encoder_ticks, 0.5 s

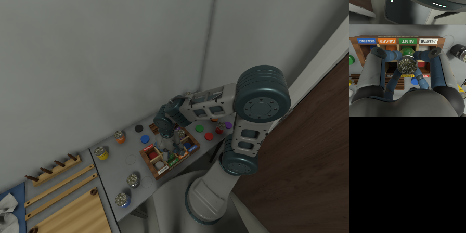R joints 62 -114 3 131 0 46 -12, 312 74 124, 0 0 -100, 44 90 0, 45, tips 0 -33 157, 32 0 157, 0 31 157, -33 0 157. Torso joints 539. Base. Camera 13 139 756, 61 -20 -77, -31 -95 0
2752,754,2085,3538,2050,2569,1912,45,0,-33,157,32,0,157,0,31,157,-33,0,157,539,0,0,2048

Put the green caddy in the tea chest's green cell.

2746,765,2137,3555,2042,2502,1917,31,0,-18,151,8,0,147,0,6,146,-9,0,147,539,0,0,2048
